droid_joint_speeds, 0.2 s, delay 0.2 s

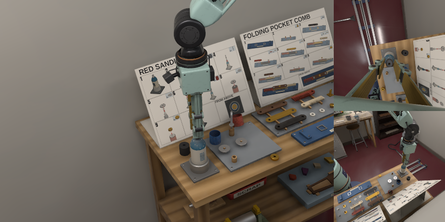R joints 28 37 100 0 42 -10, 717 -368 175, 0 0 -100, -31 -95 0, 36. Torso joints 143. Camera 1191 562 994, -31 -75 -58, -89 44 -10

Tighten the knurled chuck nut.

[0.00, 0.00, 0.00, 0.00, 0.00, -1.53, 0.79, 0.000]
